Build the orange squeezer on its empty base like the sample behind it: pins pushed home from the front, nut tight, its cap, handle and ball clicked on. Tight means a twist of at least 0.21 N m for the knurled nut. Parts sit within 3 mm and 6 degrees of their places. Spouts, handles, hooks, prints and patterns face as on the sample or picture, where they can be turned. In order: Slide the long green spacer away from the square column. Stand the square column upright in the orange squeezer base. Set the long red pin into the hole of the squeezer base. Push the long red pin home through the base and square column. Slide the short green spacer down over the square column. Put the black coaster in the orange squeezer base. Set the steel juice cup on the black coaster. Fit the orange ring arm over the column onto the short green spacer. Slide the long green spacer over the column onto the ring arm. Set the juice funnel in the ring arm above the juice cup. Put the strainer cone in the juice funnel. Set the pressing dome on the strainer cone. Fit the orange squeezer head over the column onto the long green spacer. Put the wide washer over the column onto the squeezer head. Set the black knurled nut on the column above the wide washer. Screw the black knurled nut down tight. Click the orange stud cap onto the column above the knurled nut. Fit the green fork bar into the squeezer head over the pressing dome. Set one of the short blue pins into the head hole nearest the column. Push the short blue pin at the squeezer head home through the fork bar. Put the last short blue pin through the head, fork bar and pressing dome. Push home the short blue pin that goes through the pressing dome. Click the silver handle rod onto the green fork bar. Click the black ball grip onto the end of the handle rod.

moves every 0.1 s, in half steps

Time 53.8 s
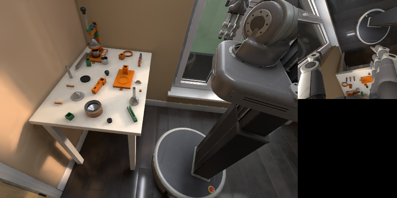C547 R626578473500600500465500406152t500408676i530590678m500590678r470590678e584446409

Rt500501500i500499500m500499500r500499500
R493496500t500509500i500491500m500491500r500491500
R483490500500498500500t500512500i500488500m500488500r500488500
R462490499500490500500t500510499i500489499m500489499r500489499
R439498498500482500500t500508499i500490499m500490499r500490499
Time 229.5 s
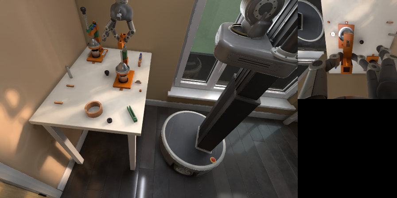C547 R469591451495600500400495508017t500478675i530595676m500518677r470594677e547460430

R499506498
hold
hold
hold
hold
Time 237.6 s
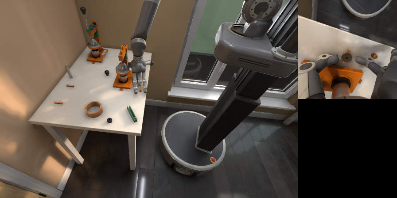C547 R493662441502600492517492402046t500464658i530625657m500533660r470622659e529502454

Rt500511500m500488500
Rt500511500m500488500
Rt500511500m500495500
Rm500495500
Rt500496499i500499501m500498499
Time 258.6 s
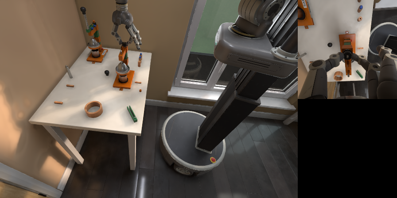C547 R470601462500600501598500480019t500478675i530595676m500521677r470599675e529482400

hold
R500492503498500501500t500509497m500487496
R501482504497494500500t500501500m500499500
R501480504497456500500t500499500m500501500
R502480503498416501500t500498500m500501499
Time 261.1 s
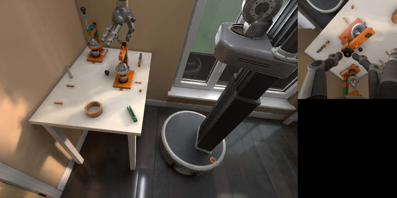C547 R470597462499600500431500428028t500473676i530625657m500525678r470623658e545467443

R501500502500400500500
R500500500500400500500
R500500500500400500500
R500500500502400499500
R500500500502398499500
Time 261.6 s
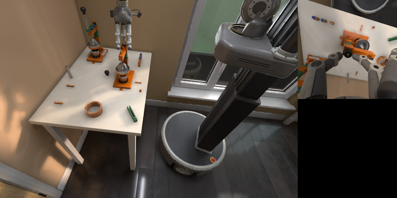C547 R470597462500600500511500401028t500473676i530625657m500525678r470624658e548468452

R500500500500398500500
R500500500500400500500
R500500500500408500500
R500500500500444500500
R500500500499482498500
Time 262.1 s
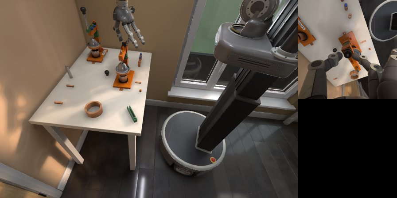C547 R470597462500600500582500442028t500473676i530625657m500525678r470624658e551471459

hold
R500500500500500500500
hold
R502502499t500504500m500496500r500501499
R500508500t500503499m500496499
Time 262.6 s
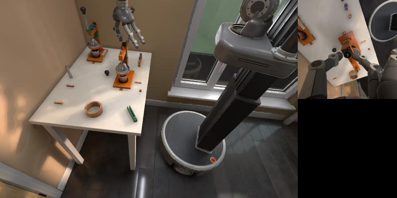C547 R470597462500600500582500443025t500475676i530625657m500523678r470623658e550471459

R500514500t500506498i500497503m500492497r500498501
R500512500t500501500i500499500m500499500r500502498
R500508500500508500500t500503499i500499501m500496499r500502498
R500506500500544500500t500503499i500497503m500495499r500501499
R500506500500582500500i500492506r500498501
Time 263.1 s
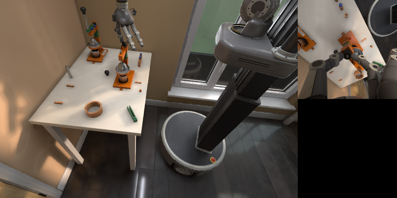C547 R470599462500600500567500425020t500477675i530622660m500520676r470619662e549472458

R500506500500600500500i500494505r500498502
R500506500500602500500i500495504r500499500e485490464
R498506501500602500500i500494504r500501499
R498506501500604500500i500496503
R500504503502604499500
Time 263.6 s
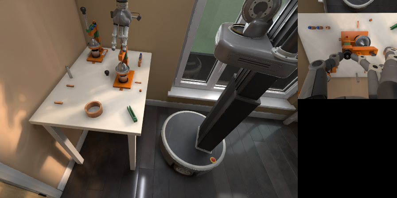C547 R470599462500600499475499403019t500477675i530613667m500520676r470613667e546469450

R501506502502602499500i500497502
R500506503500602500500i500498501
R501504504500604500500
R501504504500604500500i500499501
R501506502502602499500
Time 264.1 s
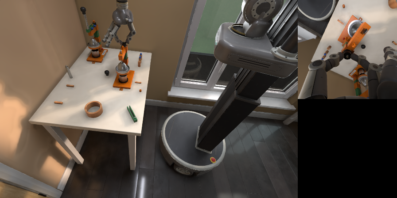C547 R470599462499600500406499466019t500477675i530611668m500520676r470613667e543467441

R501504502500602497500
R501504502499602498500i500500499
R501506502500604500500
R501504502500604500500i500500499
R501504502500602500500
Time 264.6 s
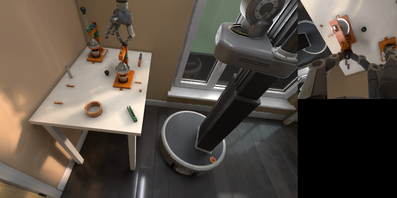C547 R470599462499600500419500559019t500477675i530610668m500520676r470613667e540468431

R502506503500602500500
R504504502500602497500
R503504500499604498500
R500506500500604500500
R503504500500602500500
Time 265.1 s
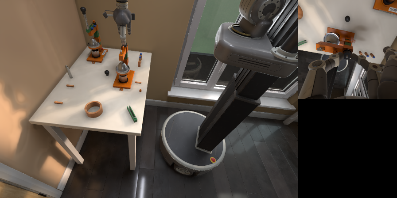C547 R470599462500600500504500600019t500477675i530609668m500519676r470613667e536470421

R503504500500602500500
R501504502500604500500
R500504500499604498500
R500504500499602498500
R500504500500602500500
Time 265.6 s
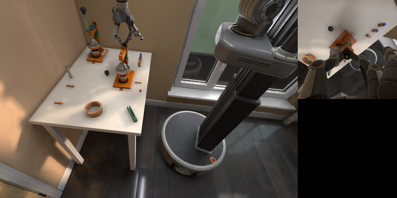C547 R470599463500600499585500553019t500477675i530609668m500519676r470613667e533475411

R500504497500602500500
R500504497500602500500i500500501
R498504497500596500500
R498504497500560500500
hold
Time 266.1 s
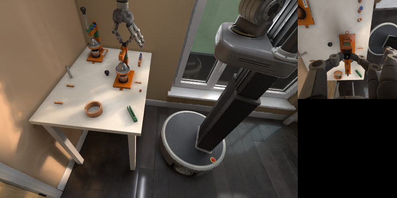C547 R470599463500600500598500481018t500478675i530610669m500519676r470613667e530480402

hold
R498504497500500500500
hold
Rm500497500r500503498
R498500497t500501500m500499500r500501499
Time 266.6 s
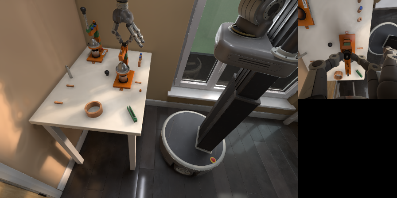C547 R470599463500600500598500481018t500478675i530610669m500519677r470613667e530481401

R498494497500494500500r500501500
R498492497500458500500m500499500
R499490498500418500500
R501492502500400500500
R501496502500398500500t500499500i500507495m500501500r500506496
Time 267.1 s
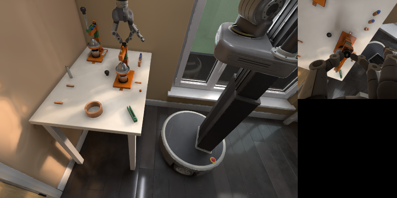C547 R470598462500600500595500532017t500478675i530610669m500519677r470612668e532476406

R500500500500400500500t500498501i500511492m500503501r500507495
R500500500500400500500i500511491r500510492
R501498502499400498500t500498501i500508493r500508493
R501498502499400498500m500502501
R500500500498400501500i500503497r500503497
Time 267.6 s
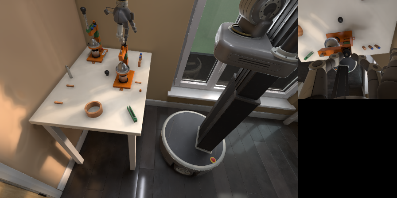C547 R470597462500600500517500599022t500476676i530623658m500522678r470623658e536470417

R500500500498400501500t500499500i500502498
R500500500500398500500
R500500500500398500500
R500500500500400500500
R500500500500400500500
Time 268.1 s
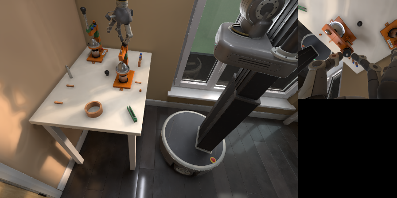C547 R470598462500600500427500569023t500476676i530624657m500522678r470624657e540467428

R502500499500400500500
R500500500500400500500e509498528
R501500502500400500500
R500500500500400500500
R500500500499400498500
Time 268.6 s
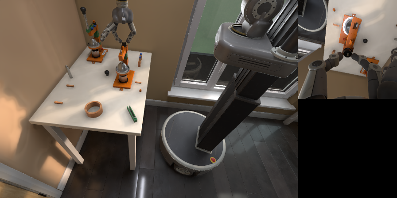C547 R470598462500600500402500478024t500476676i530624657m500522678r470624657e543466437

R500500500499400498500
R500500500500400500500
R502500499500400500500
R501500502500400500500
R500500500500398500500
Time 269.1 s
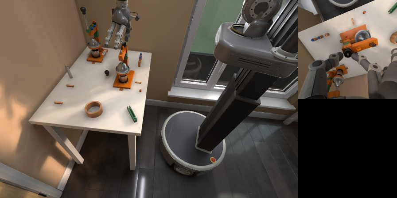C547 R470597462500600500463500407024t500476676i530624657m500522678r470624657e546467446

R500500500500398500500
R500500500500400500500
R500500500500400500500
R500500500500400500500
R500500500500400500500
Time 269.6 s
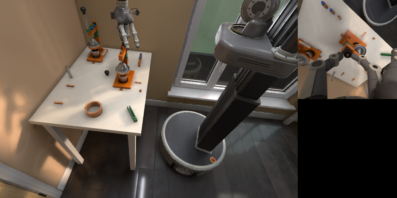C547 R470597462500600500556500417024t500476676i530624657m500522678r470624657e549469455

R500500500500406500500
R500500500500442500500
hold
hold
hold
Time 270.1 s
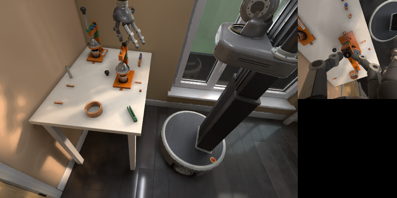C547 R470597462500600500582500442024t500476676i530624657m500522678r470624657e550471458

R500508500m500499500
R500514500t500503499i500499502m500495498r500499501
R500514500t500502500i500501500m500498500r500501500
R500508500500506500500t500503500i500499501m500496499r500499501
R501506502500542500500t500504499i500496504m500493498r500495504
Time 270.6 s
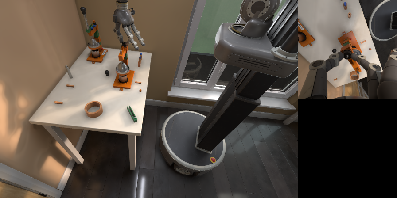C547 R470600462500600500578500437020t500477676i530623659m500521678r470623658e549472459

R498506501500582500500i500494505r500494505
R500504500500600500500i500496503r500497503
R501504502500604500500i500497502
R501504502500604500500i500495504r500501499
R500504503500602500500i500494504
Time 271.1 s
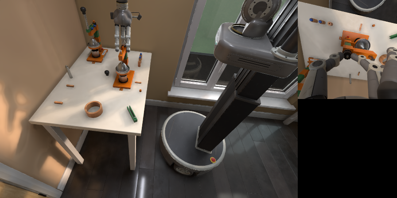C547 R470600462500600500505500400020t500477675i530617664m500521677r470617664e547469451

R500504503500602500500r500498501
R500504503500604500500i500497502r500497502
R501504502500602500500i500497502r500496503
R501504502500602500500r500495503
R500504503500604500500e486500461
